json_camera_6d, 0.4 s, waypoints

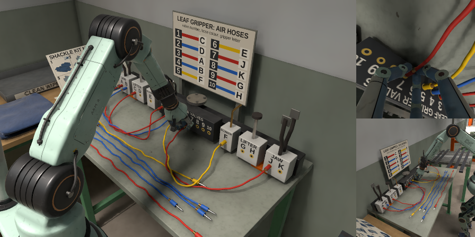R 26 32 1232, 33 57 75, -79 -27 55, 7, tips 0 -17 147, 6 5 145, -6 6 145. Base. Camera 752, 0 -84 -54
{"arm": {"position": [0.026, 0.032, 1.232], "rotation": [-0.518, 0.777, -0.356, -0.788, -0.272, 0.552], "gripper": 0.007, "thumb": [0.000, -0.017, 0.147], "index": [0.006, 0.005, 0.145], "middle": [-0.006, 0.006, 0.145]}, "base": [0.000, 0.000, 0.000]}

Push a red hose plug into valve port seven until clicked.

{"arm": {"position": [0.028, 0.031, 1.233], "rotation": [-0.518, 0.777, -0.357, -0.788, -0.272, 0.552], "gripper": 0.032, "thumb": [0.000, 0.015, 0.126], "index": [-0.025, -0.015, 0.114], "middle": [0.024, -0.014, 0.115]}, "base": [0.000, 0.000, 0.000]}
